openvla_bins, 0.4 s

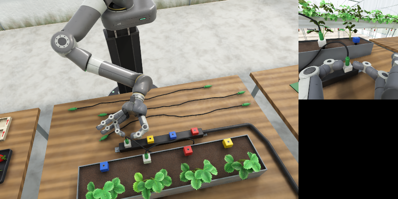R -94 158 816, -21 86 -46, -97 -14 19, 23, tips 0 -24 158, 30 122 159, 0 22 161, -30 124 158. Base. Camera 1621, -5 -63 -78

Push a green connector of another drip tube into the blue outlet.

134 75 118 152 131 123 37 128 129 128 128 128 128 128 128 128 128 128 127 128 128 128
